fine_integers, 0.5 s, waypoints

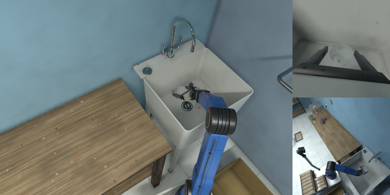R 948 -335 81, 75 10 -66, 14 -99 1, 111. Camera 117 361 1511, 51 -25 -82, -42 -91 2
94775,-33465,8092,-28053,-2040,-12816,11127

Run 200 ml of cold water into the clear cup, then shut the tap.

94190,-34760,18268,-28063,-2051,-12799,9627
